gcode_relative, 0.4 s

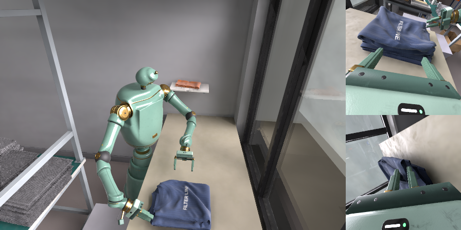R 546 -535 880, 77 36 -52, -48 -21 -85, 21. L 515 -150 920, 43 -81 -41, -88 -47 0, 105. Base. Camera 1045 -1051 1877, -50 73 -47, 82 57 1

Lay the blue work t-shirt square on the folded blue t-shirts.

T1 G91 G1 X7.2 Y3.5 Z0.7 A0.0 B0.0 C0.0 S20.6
